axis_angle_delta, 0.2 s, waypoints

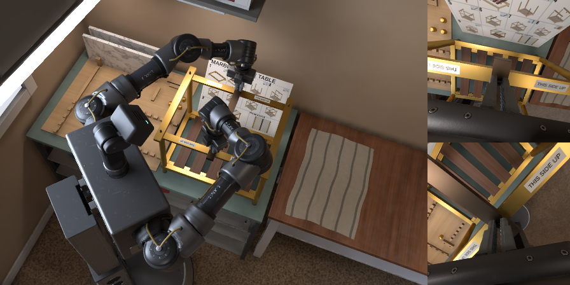R 438 83 381, 1 1 -100, 6 -100 -1, 8. L 682 291 382, 0 -1 -100, 62 -79 0, 9. Base. Camera -25 -571 1849, 28 40 -87, 87 -49 5

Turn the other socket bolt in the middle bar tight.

right position: -0.1 -0.1 0.0; rotation: 0.00 0.00 -1.00 29.0; gripper: 0.0
left position: -0.1 -0.1 -0.1; rotation: 0.00 0.00 -1.00 30.0; gripper: 0.0
base: 0.0 0.0 0.0
